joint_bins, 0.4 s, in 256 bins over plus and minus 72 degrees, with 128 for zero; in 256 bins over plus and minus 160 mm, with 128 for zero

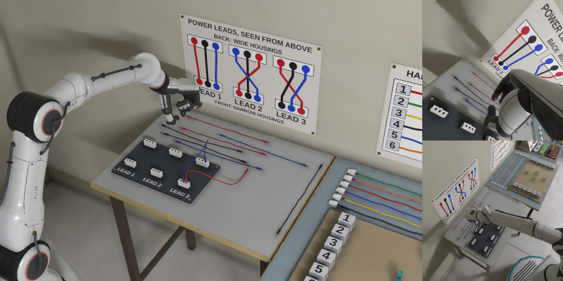R joints -21 23 87 -26 42 -1, 717 233 910, 1 -15 -99, 95 31 -3, 5, tips 24 48 155, 25 86 157, 9 61 105, -14 57 94, -31 56 84. Torso joints 380. Base. Camera -66 -1007 2030, 45 62 -64, 78 -62 -6

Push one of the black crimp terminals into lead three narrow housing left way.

134 137 124 187 123 89 9 128 128 128 128 128 128 128 128 128 128 128 128 128 128 128 128 128 128 128
